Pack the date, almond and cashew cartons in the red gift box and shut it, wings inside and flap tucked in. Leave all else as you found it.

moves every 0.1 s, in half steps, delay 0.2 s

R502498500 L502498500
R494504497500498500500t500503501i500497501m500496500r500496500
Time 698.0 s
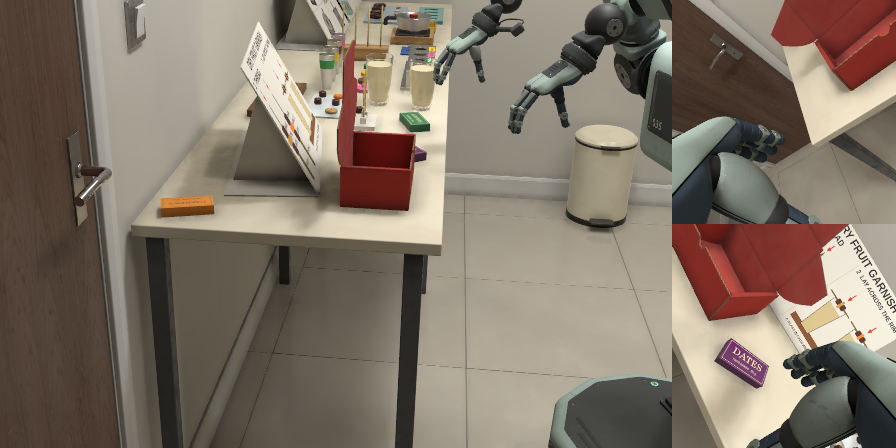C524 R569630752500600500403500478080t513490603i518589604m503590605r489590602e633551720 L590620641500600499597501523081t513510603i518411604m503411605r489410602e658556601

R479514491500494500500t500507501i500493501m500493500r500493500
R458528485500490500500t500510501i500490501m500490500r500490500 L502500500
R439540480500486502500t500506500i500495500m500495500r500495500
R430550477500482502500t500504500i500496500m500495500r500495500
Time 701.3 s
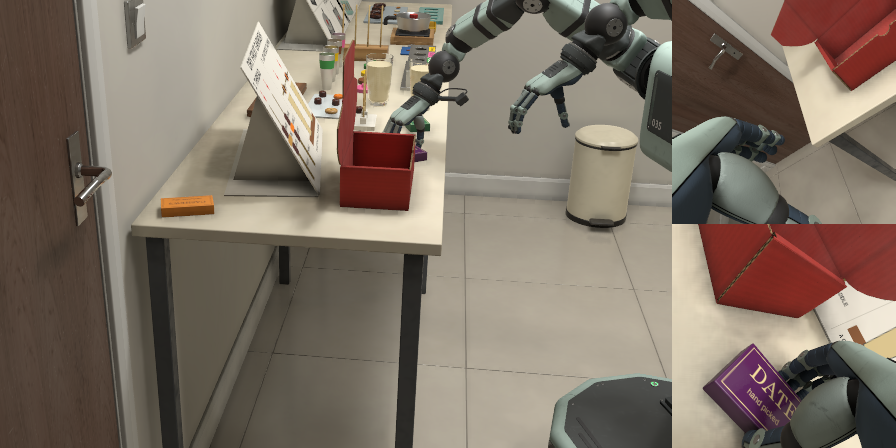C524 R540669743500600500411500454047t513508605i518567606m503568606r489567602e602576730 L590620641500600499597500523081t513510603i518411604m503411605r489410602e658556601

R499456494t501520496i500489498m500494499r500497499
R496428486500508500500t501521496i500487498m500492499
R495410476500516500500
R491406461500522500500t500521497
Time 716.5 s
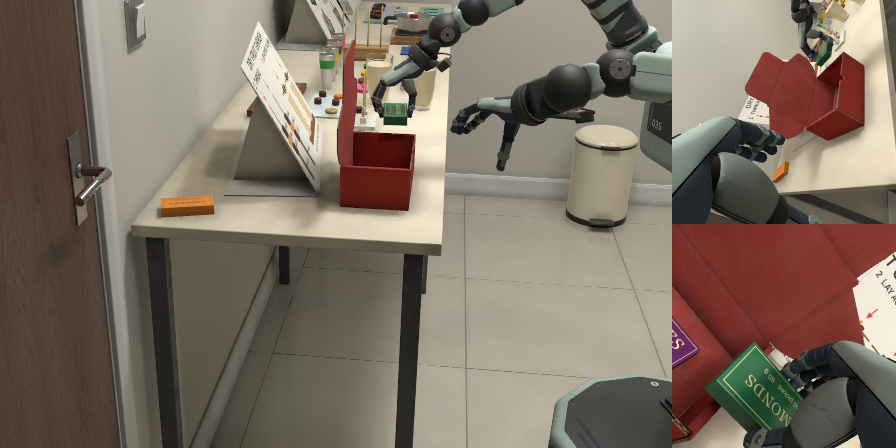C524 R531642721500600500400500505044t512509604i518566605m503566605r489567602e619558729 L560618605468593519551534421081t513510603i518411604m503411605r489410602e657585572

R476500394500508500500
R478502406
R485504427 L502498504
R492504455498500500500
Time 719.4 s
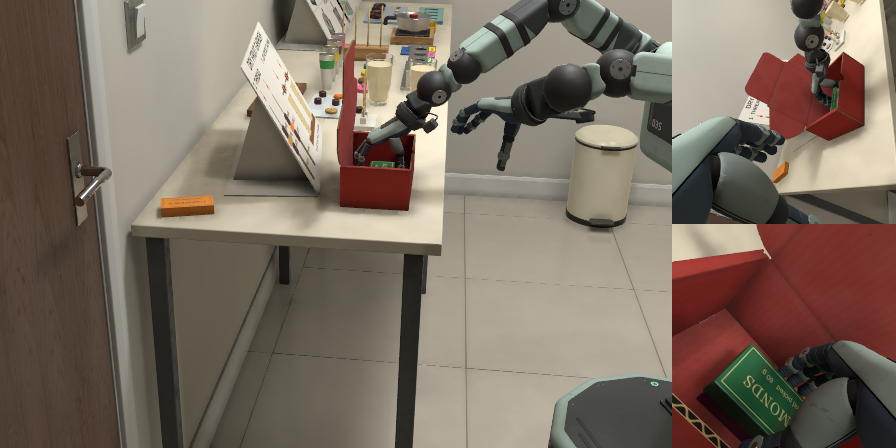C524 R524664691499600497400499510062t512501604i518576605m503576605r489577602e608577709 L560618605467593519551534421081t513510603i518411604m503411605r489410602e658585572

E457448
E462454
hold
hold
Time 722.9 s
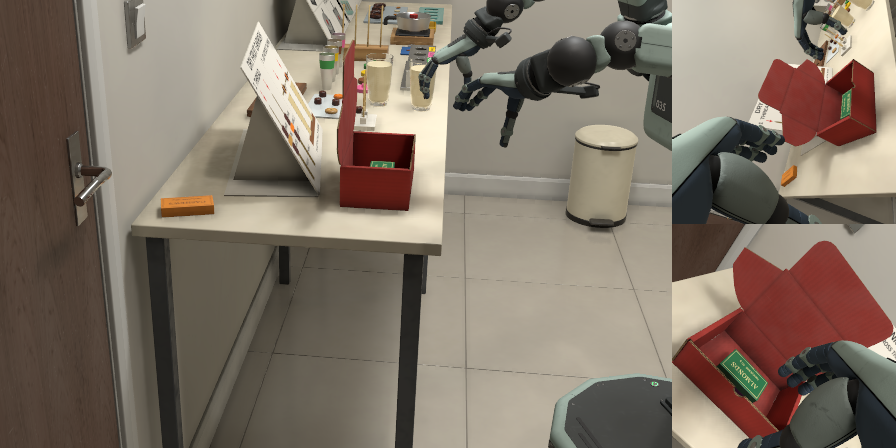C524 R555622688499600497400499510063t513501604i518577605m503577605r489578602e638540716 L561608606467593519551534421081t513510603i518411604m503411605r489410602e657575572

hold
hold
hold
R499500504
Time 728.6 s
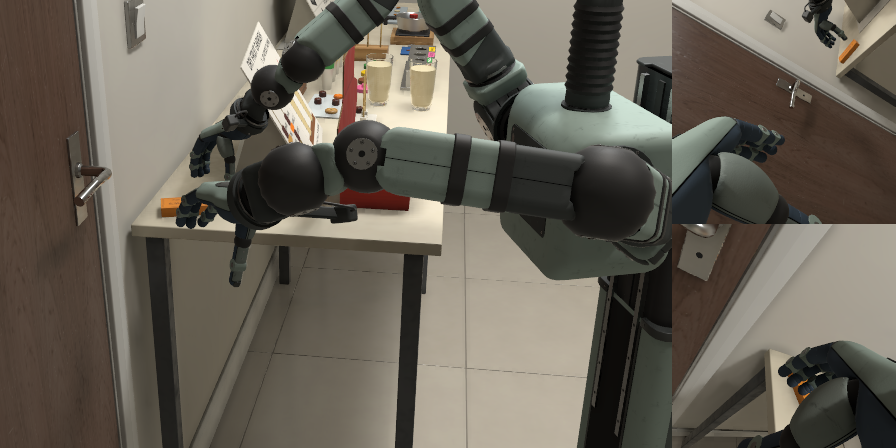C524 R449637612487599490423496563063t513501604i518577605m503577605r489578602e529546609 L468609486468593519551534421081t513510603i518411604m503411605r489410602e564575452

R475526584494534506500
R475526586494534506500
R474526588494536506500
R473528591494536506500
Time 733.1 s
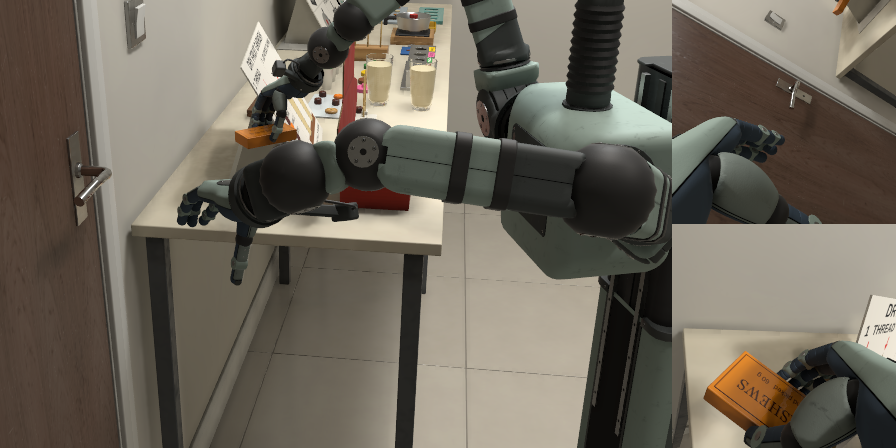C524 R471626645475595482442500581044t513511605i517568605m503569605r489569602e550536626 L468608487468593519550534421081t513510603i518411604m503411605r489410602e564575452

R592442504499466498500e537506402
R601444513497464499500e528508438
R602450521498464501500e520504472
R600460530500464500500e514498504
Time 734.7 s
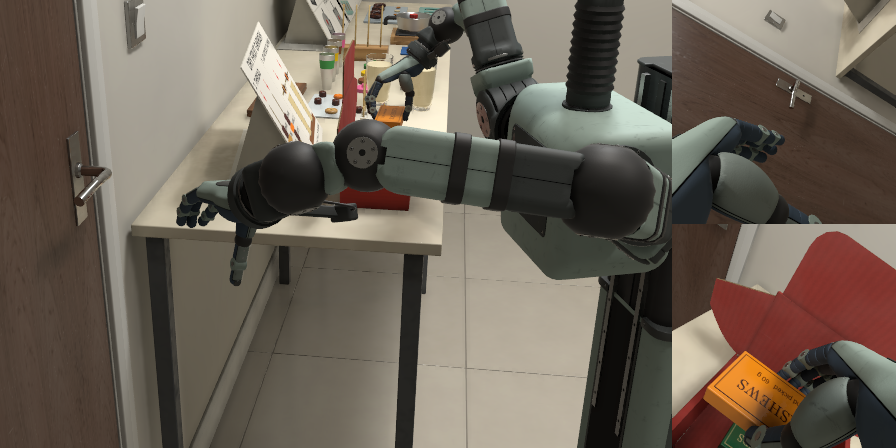C524 R526629681496595469401500514044t513511604i517568605m503569605r489569602e554543649 L468608487468593519550534421081t513510603i518411604m503411605r489410602e564575452

R492542526e474542536
R497518509e482522514
R501502502
hold
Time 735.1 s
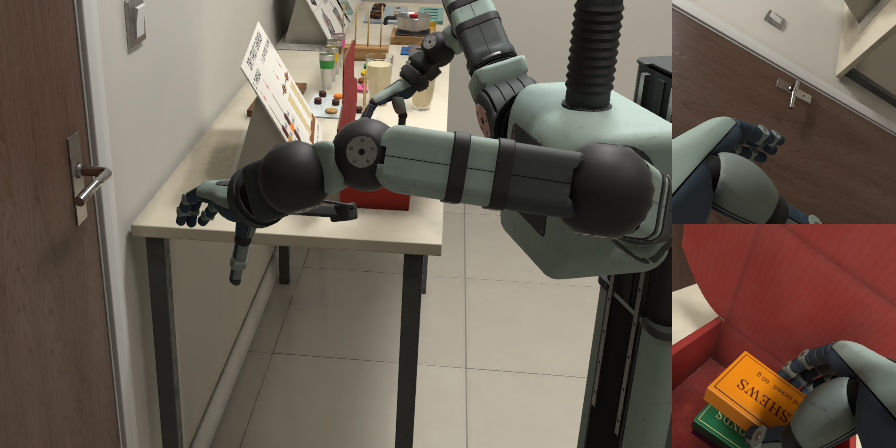C524 R524643691496595469401501514044t513511604i517568605m503569605r489569602e550554663 L468608487468593519550534421081t513510603i518411604m503411605r489410602e564575452

hold
hold
R501498496497496503500
R498502494495492504500
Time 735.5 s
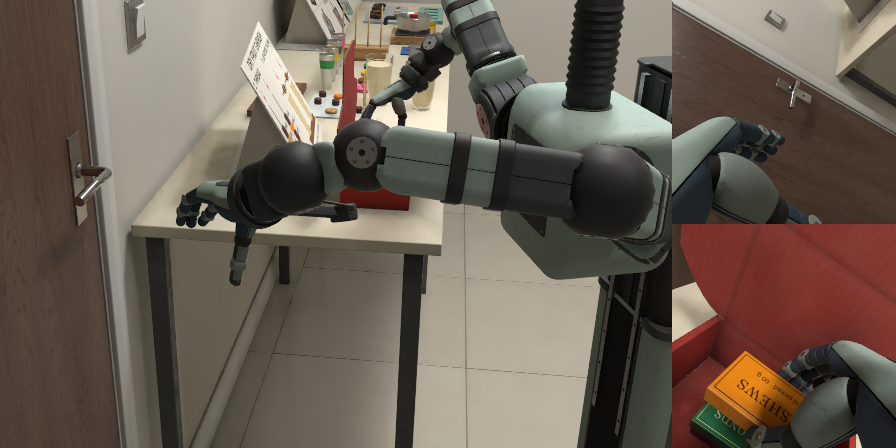C524 R524643691496595469401500514044t513511604i517568605m503569605r489569602e549555663 L468608487468593519550534421081t513510603i518411604m503411605r489410602e564575452

R499530496494494502500
R499558498
R501562497
R501546497t500516497i500491499m501495499r499498500
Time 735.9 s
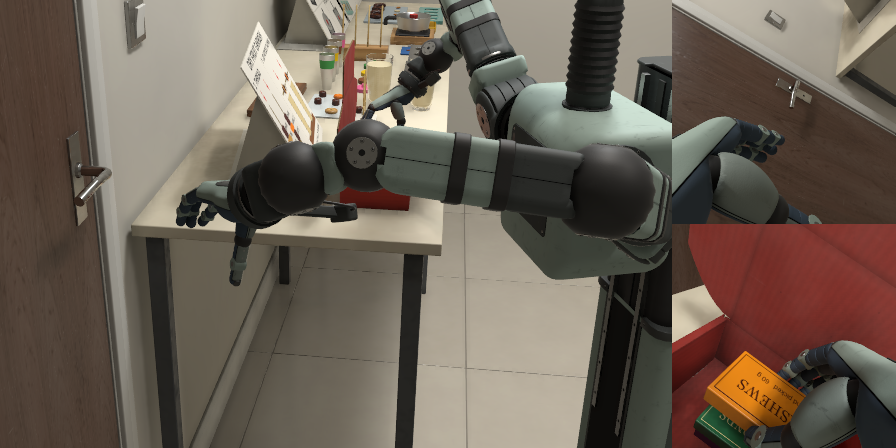C524 R523646691496594466401499510044t513511604i517568605m503569605r489569602e550557666 L468608487468593519550534421081t513510603i518411604m503411605r489410602e564575452

R502526499t500505500i500497500m500498500r500499500
R504510499t500499500i500501500m500501500r500501500
hold
Ri500501500m500501500r500501500
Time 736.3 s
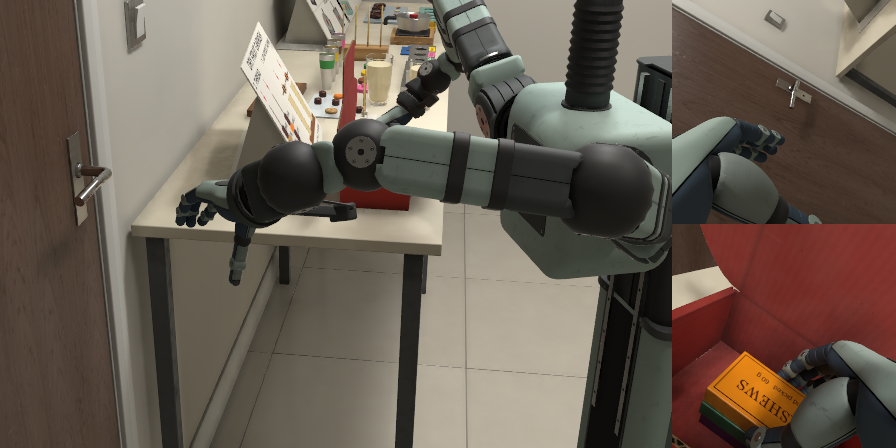C524 R523656691496594466401500510045t513511604i518568605m503569605r489569602e549563671 L467608487468593519551534421081t513510603i518411604m503411605r489410602e564575452

R502500499t500499500i500501500m500501500r500502500
Rt500497500i500503500m500503500r500503500
Rt500492500i500507500m500507500r500507500
hold
Rt500495500i500504500
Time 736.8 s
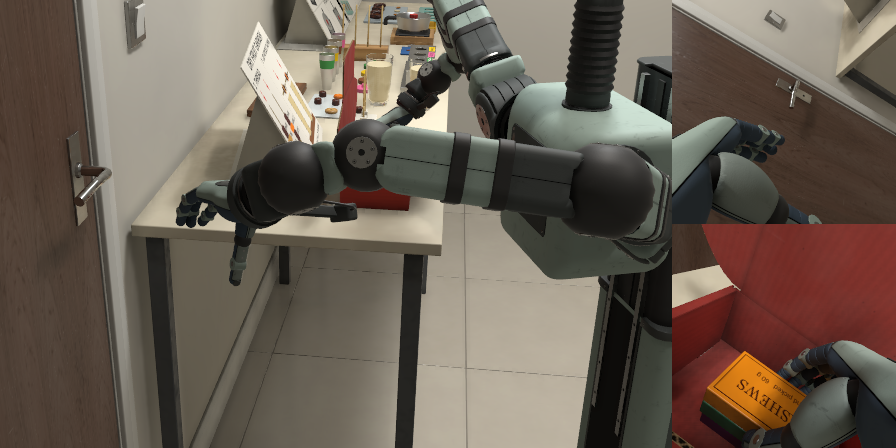C524 R523657690496594466401500510051t513507605i518572606m503572605r489572602e549563671 L468608487468593519551534421081t513510603i518411604m503411605r489410602e564575452

Rt500499500i500501500
R504482499
R506460500
R511434501
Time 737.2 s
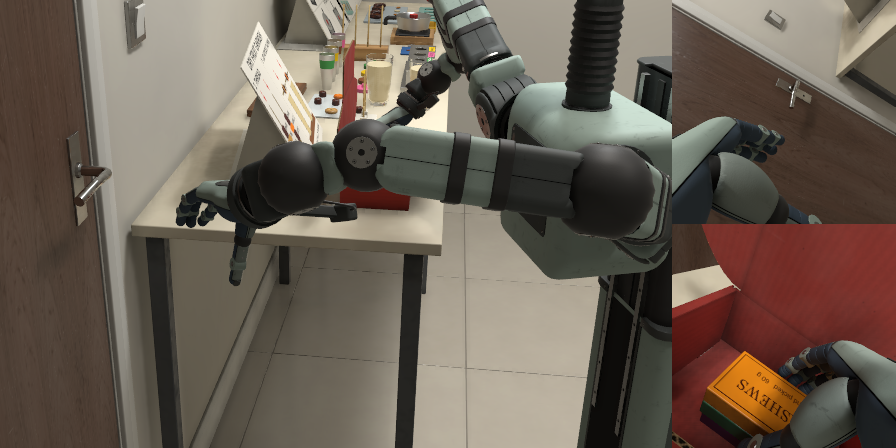C524 R523657690496594466401500510063t513502605i518577606m503577605r489577602e549563671 L468608487468593519551534421081t513510603i518411604m503411605r489410602e564575452

R518412498
R526408483
R532420464500498500500
R529454455e519456454
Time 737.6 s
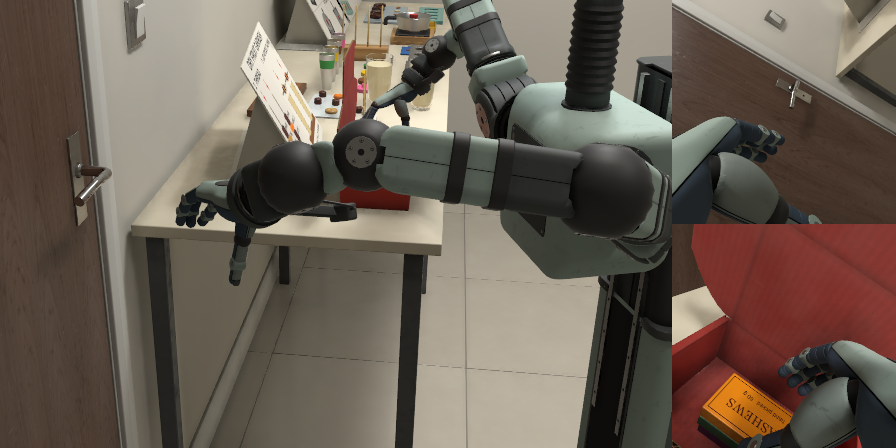C524 R526642690496594466401499510062t513502605i518577606m503577605r489577602e551556665 L468608487468593519551534421081t513510603i518411604m503411605r489410602e564575452

R521494455e513474470
R512512471
R505510490
R502502499500500500500
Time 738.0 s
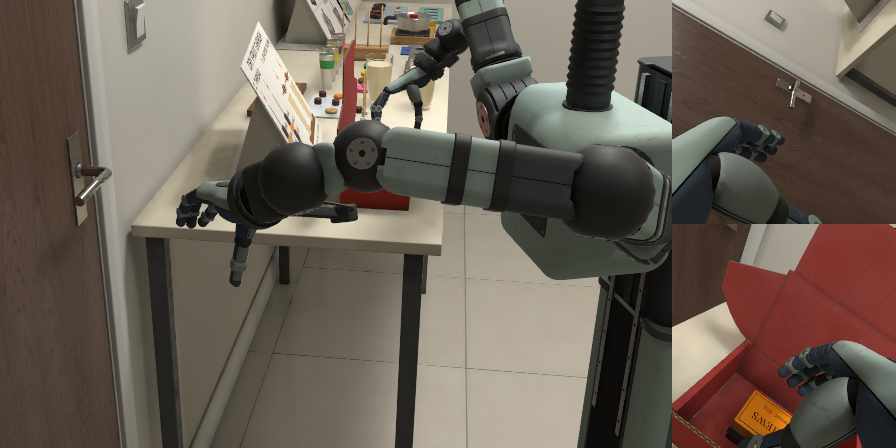C524 R531635681496594466400499510062t513502605i518577606m503577605r489577602e554547656 L468609486468593519551534421081t513510603i518411604m503411605r489410602e564575452

R502500499
hold
B499497499
B496491496
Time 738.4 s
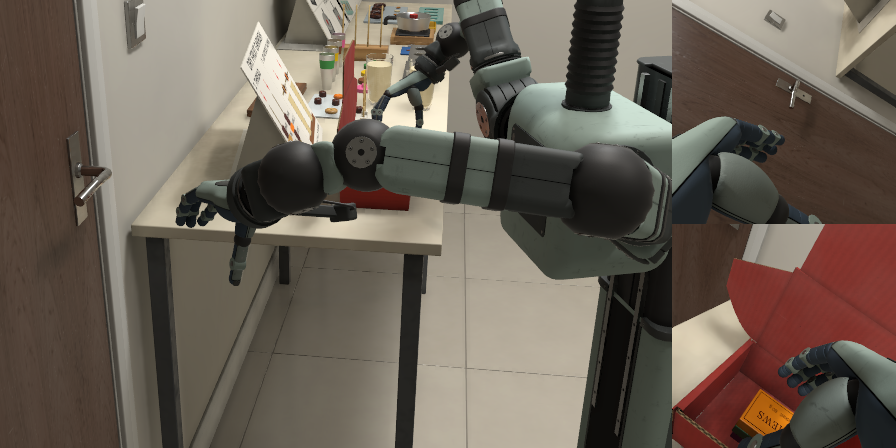C524 R531636681496594466400499510062t513502605i518577606m503577605r489577602e554547656 L468608487468593519550534421081t513510603i518411604m503411605r489410602e564575452

B492483492
B488476489
B484468486
B480461482
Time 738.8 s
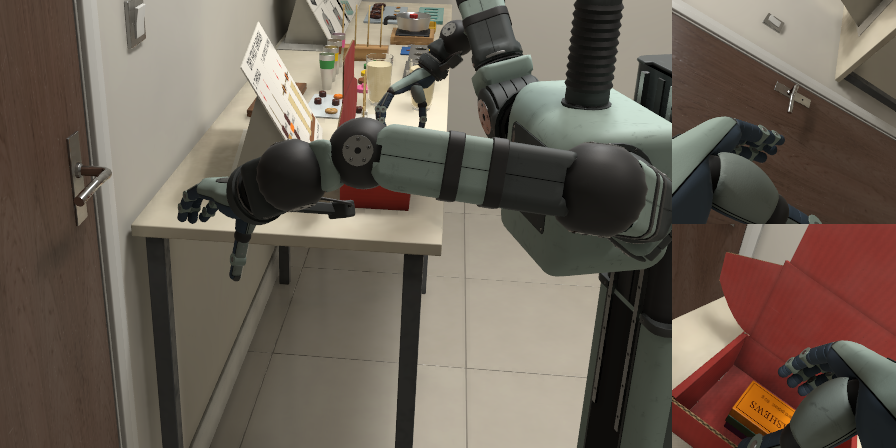C524 R533635686496594467401499511062t513502605i518577606m503577605r489577602e555547660 L467609493468593520549534420081t513510603i518411604m503411605r489410602e564575456

B477454479
B474449477
B472444475
B470441473
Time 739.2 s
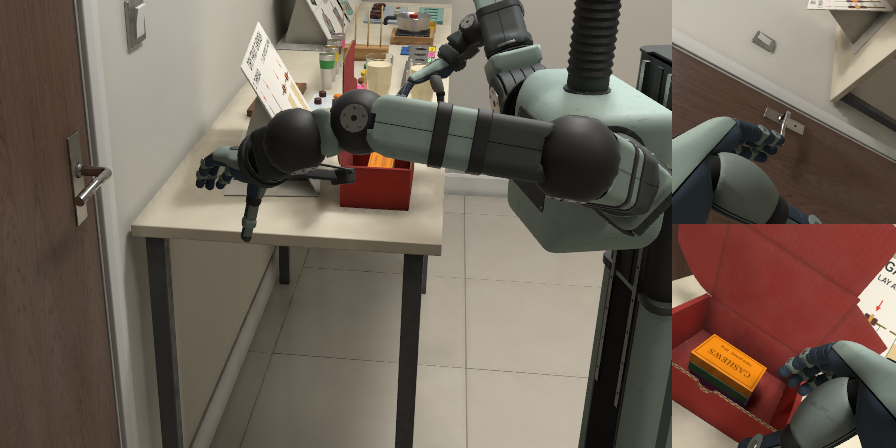C524 R545635709494594467401499517062t513502605i518577606m503577605r489577602e565547680 L469609519469593522545534417081t513510603i518411604m503411605r489410602e563575475

B469439472
B467437472
B467436471
B468436471
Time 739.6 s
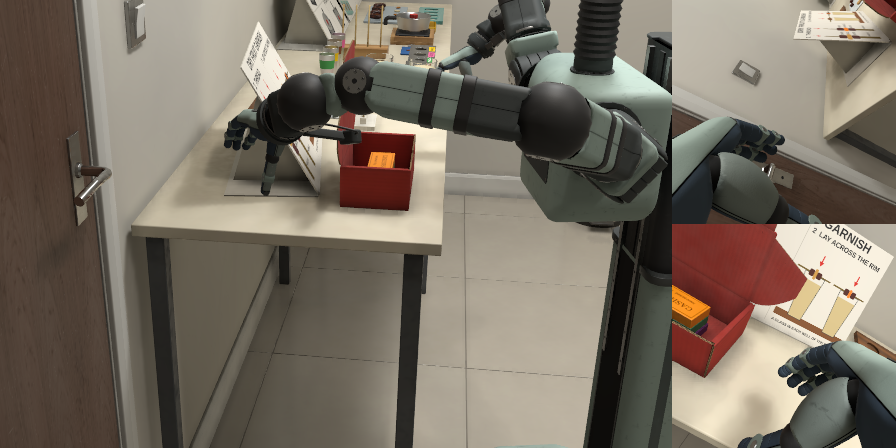C524 R564636741491594467403499525062t513502605i518577606m503577605r489577602e581547709 L473609558471593524538534414081t513510603i518411604m503411605r489410602e563575505

B469438472
B469440473
B471444474
B474448476
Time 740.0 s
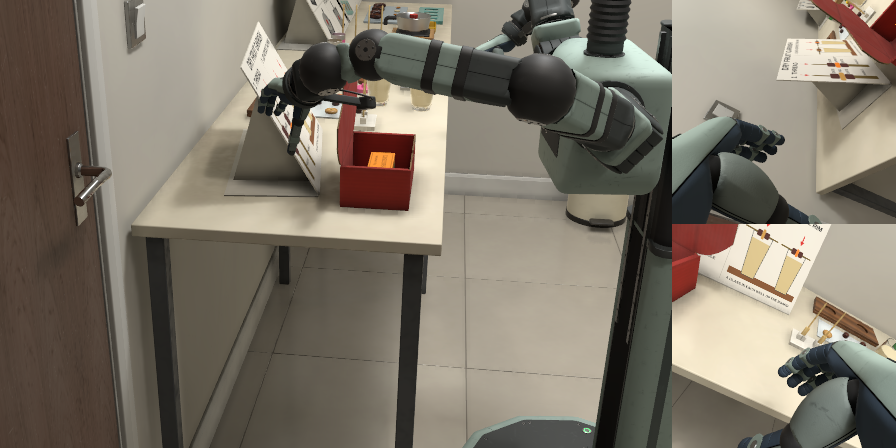C524 R584636769489594468405499532062t513502605i518577606m503577605r489577602e601547739 L480608593473593526532534411081t513510603i518411604m503411605r489410602e566575538

B477453479
B479459482
B483466485
B487473488
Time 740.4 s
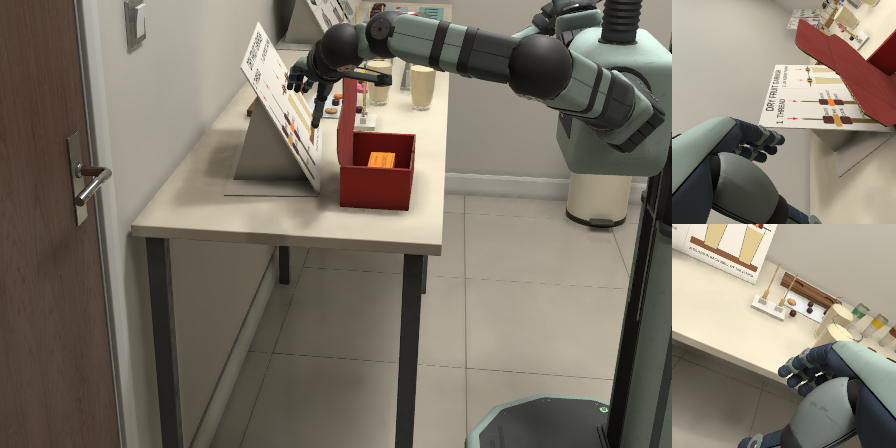C524 R607636796486594469408499539062t513502605i518577606m503577605r489577602e620547763 L490608630475593528525534409081t513510603i518411604m503411605r489410602e571575565

B491481491
B494489495
hold
hold
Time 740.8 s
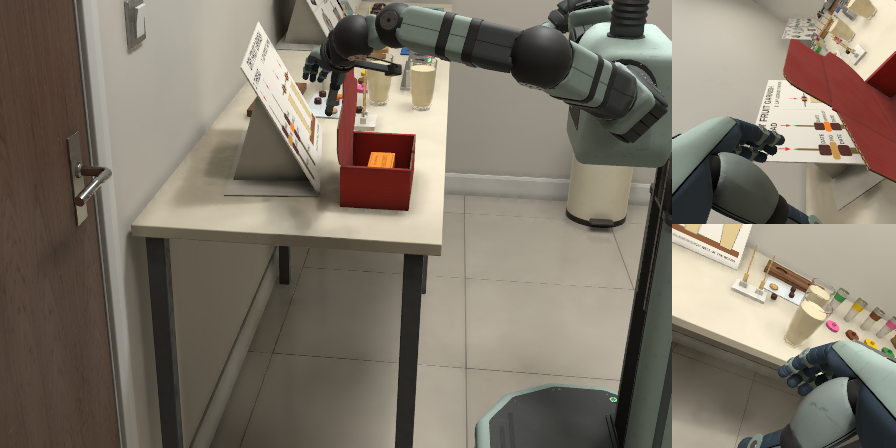C524 R618636807485594469409499542062t513502605i518577606m503577605r489577602e630547775 L495608645476593529522534408081t513510603i518411604m503411605r489410602e574575579

hold
hold
hold
hold
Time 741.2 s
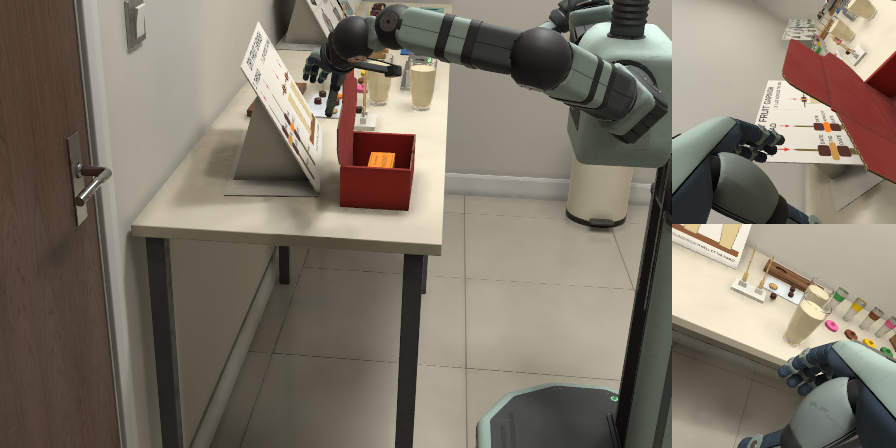C524 R618635807485594470409499542062t513502605i518577606m503577605r489577602e631547776 L494609644476593529522534409081t513510603i518411604m503411605r489410602e574575580

hold
hold
hold
hold
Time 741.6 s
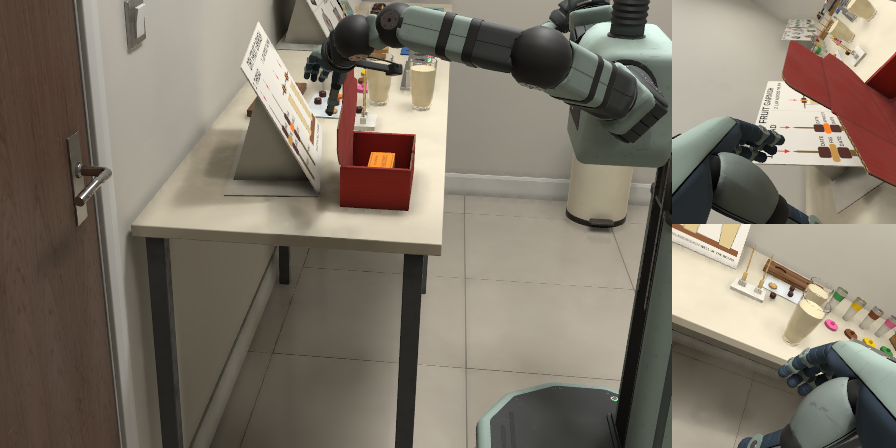C524 R618636807485594469409499542062t513502605i518577606m503577605r489577602e632547776 L495608645476593529522534408081t513510603i518411604m503411605r489410602e574575580

R499502498500496500500
R492506496500490500500
R484508495500484497500e492502503
R477510493500478497500e491502502
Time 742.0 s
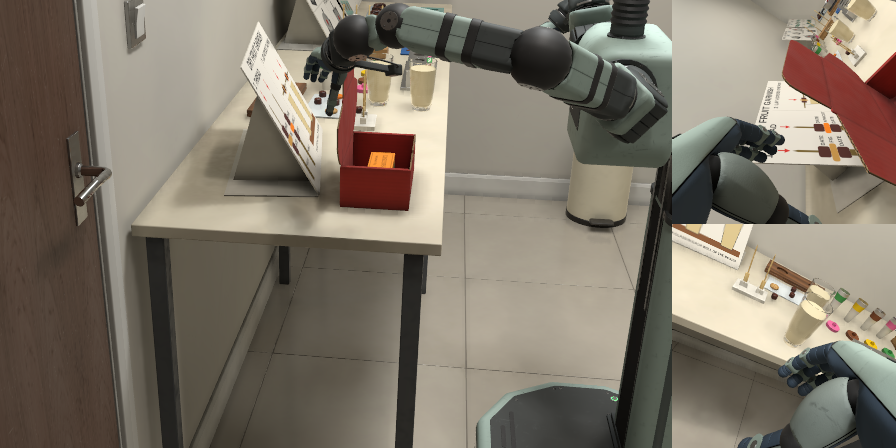C524 R618636807486594469408499540062t513502605i518577606m503577605r489577602e631547776 L495608645476593529522534409081t513510603i518411604m503411605r489410602e574575580

R470512490500474497500e490504503
R465516487502468499500e488508507
R459518486503464498500e485508507
R452518484503458498500e483508508
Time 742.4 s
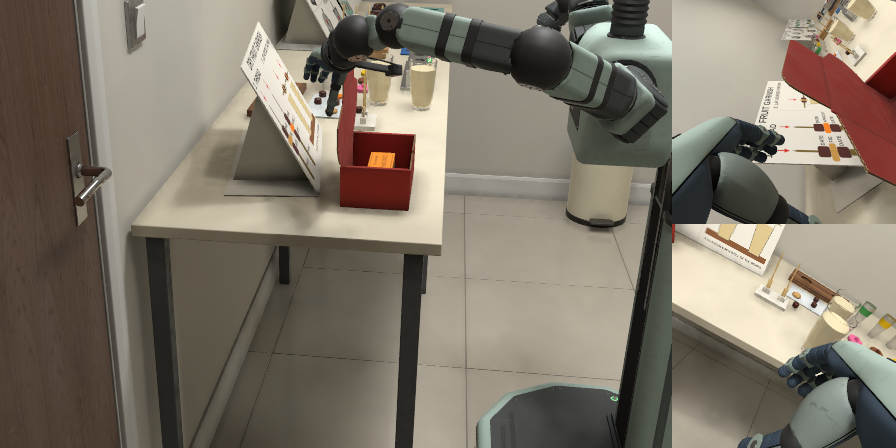C524 R613638805492594467404501527062t513502605i518577606m503577605r489577602e630548777 L495609645476593529522534408081t513510603i518411604m503411605r489410602e574575580

R444518480503454500500e482510509
R439516476504452502500e482512509
R435514474505448504500e480512507
R431510469505446504500e478512507
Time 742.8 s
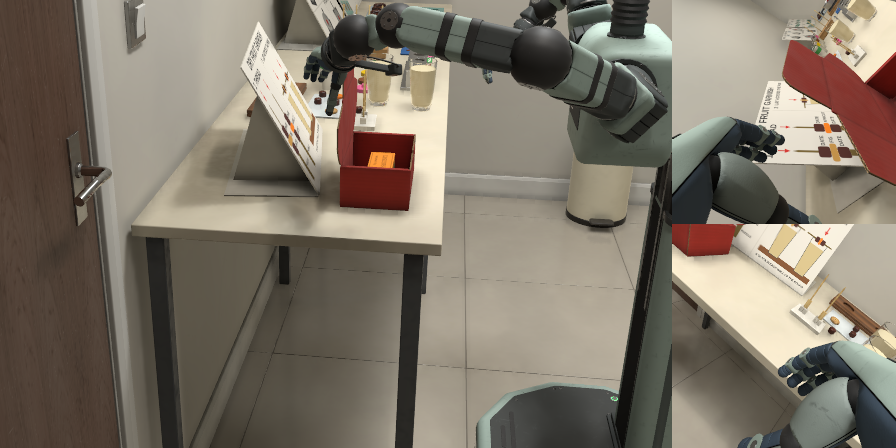C524 R601643802504595469400502492062t513502605i518577606m503577605r489577602e627550779 L495608645476593529522534408081t513510603i518411604m503411605r489410602e574575580

R428508465505444506500e478512507
R422504461506444511500e478512507
R419498456505444514500e478514507
R418490452505444514500e476514505
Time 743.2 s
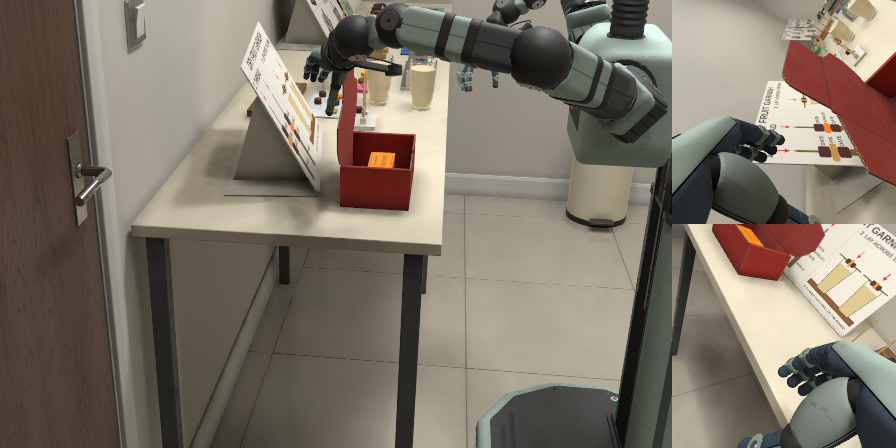C524 R586646796513596476411500454062t513502605i518577606m503577605r489577602e622553781 L495608645476593529522534408081t513510603i518411604m503411605r489410602e574575580

R420484448505444516500e478512504
R420478445505444519500e478512504
R422470441503446520500e478512504
R424464437501450522500e480512503
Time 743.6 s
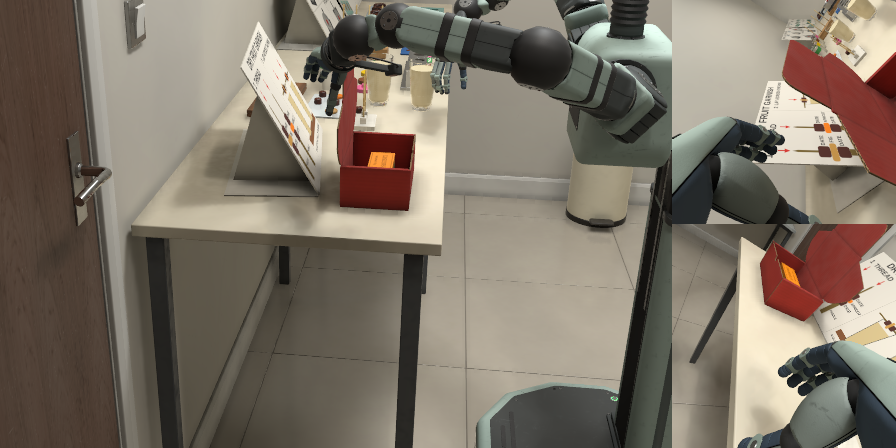C524 R568644786511598484438494421062t513502605i518577606m503577605r489577602e618555782 L495608645476593529522534408081t513510603i518411604m503411605r489410602e574575580

R429458436501454524500e482512503
R436452436501456524500e484512502
R444446437501458524500e486510501
R451444439498462524500e484510502
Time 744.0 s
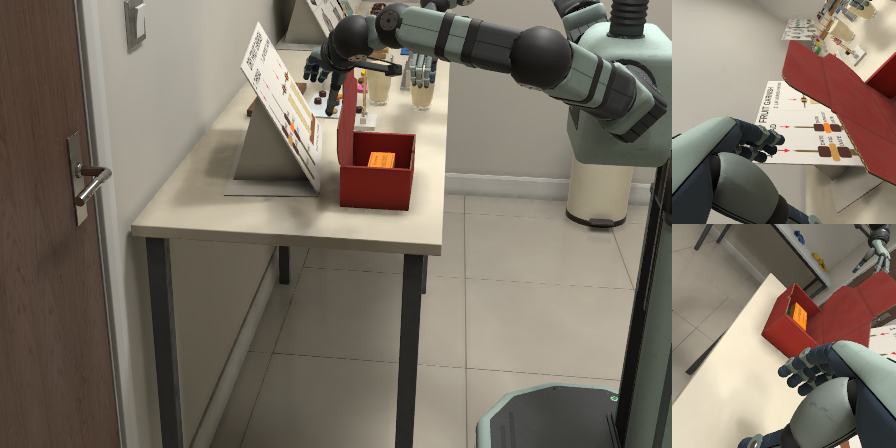C524 R552637773500599488473488405062t513502605i518577606m503577605r489577602e614558783 L495609645476593529522534408081t513510603i518411604m503411605r489410602e574575580

R458442442497464522500e484510502
R466442445497468522500e486508501
R472444451496472521500e488508501
R479446456495474519500e488510501
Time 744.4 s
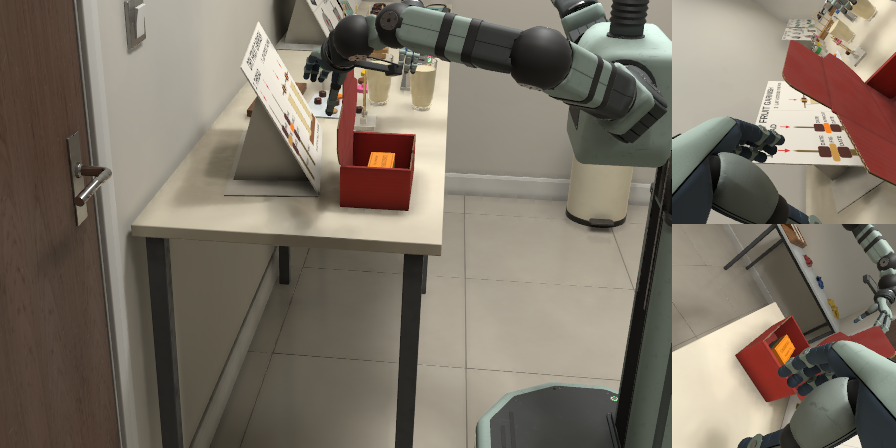C524 R542627762489598486499486401062t513502605i518577606m503577605r489577602e611559783 L495608644476593529522534409081t513510603i518411604m503411605r489410602e575575580

R484448462496478518500e490508500
R489454468497482515500e493506500
R494460472497484512500e491506502
R496468478496486511500
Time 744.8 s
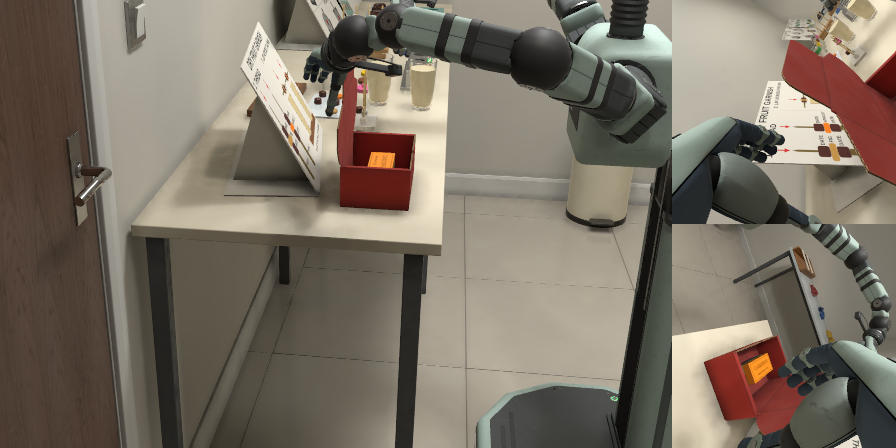C524 R535615753478596480521485403062t513502605i518577606m503577605r489577602e609560783 L495609644476593529522534409081t513510603i518411604m503411605r489410602e575575580

R498476484496490508500
R500484490499494506500 L503498500
R501492494500498503500
hold
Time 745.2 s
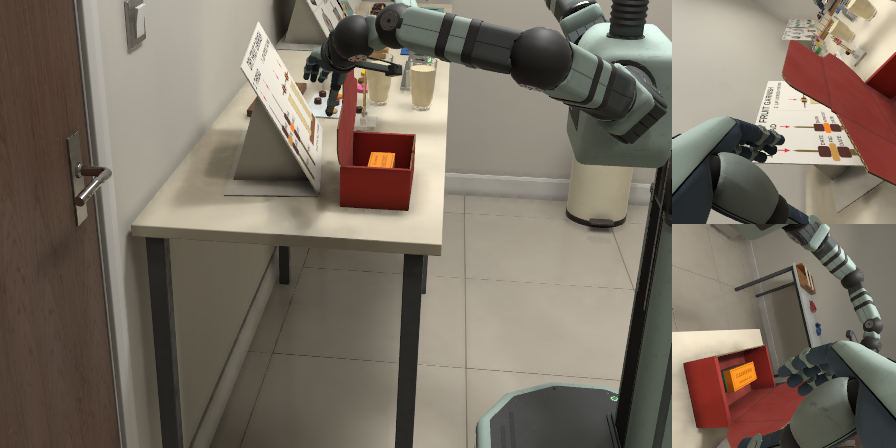C524 R533608748473593475532484407062t513502605i518577606m503577605r489577602e609561783 L495609644476593529522534409081t513510603i518411604m503411605r489410602e575575580

hold
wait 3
R504500502
hold
hold
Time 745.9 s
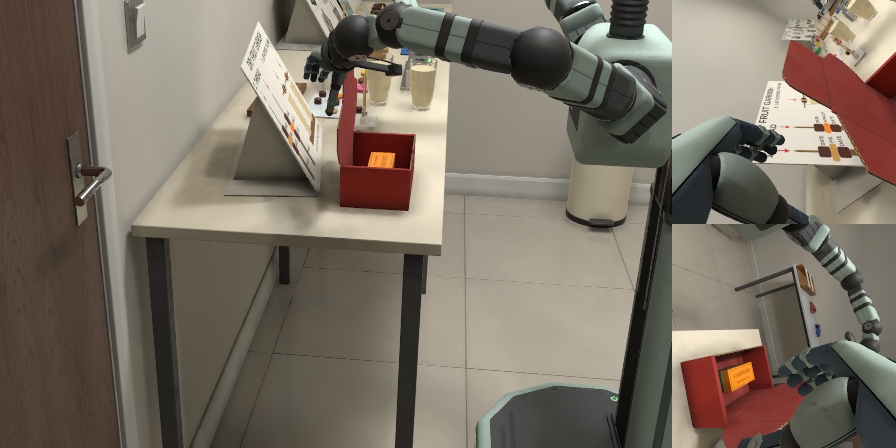C524 R533608747472593475533484407062t513502605i518577606m503577605r489577602e608561783 L495608645476593529522534409081t513510603i518411604m503411605r489410602e575575580

hold
R489498486t500499500i500501500r500501500 L515500506498504501500t500497501i500503501m500503500r500504500
R474500472500498500500 L527500512500508503500t500494501i500507501m500507500r500507500
R456506456500488500500 L526500511498518504500t500490501i500510501m500510500r500510500
R445512444501476502500 L518502507496530508500t500494500i500505500m500505500r500505500
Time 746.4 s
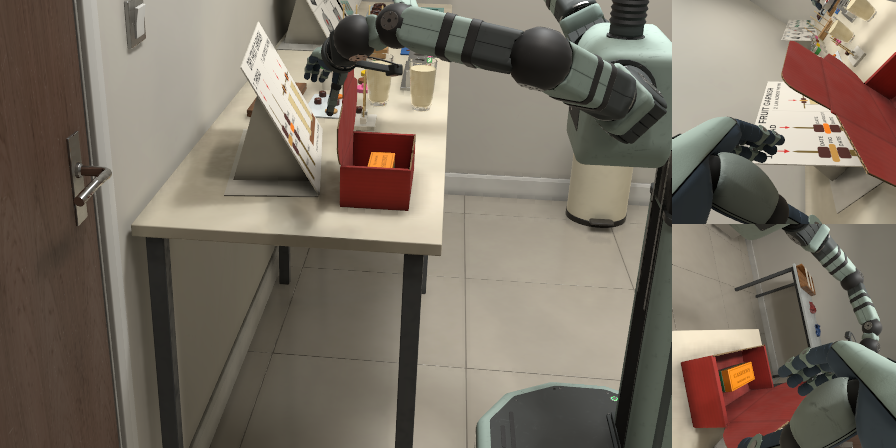C524 R533608747472593475532484407062t513502605i518577606m503577605r489577602e608561783 L495608645476593529521534408081t513510603i518411604m503411605r489410602e575575580

R438524439501472502500 L510502507494536509500t500496500i500504500m500505500r500505500
R442532441500474500500 L509502506494536509500t500496500m500502500
R460534455500482500500 L512502506493536508500t500483501i500510501m500506500
R480530470 L513500507493536508500t500499500i500501500m500502500
